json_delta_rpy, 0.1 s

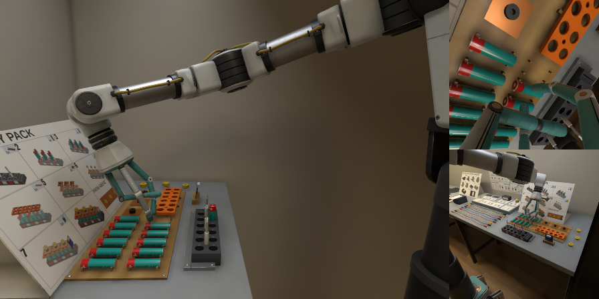R 549 -286 46, -45 0 -89, -89 -1 45, 49, tips 0 53 154, 18 9 200, -17 10 199. Base. Camera 405 304 351, -8 -98 -21, -100 7 5

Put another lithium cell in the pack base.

{"arm": {"position": {"x": -0.5, "y": -0.1, "z": -7.5}, "rotation": {"roll": -0.2, "pitch": 0.1, "yaw": 0.0}}}
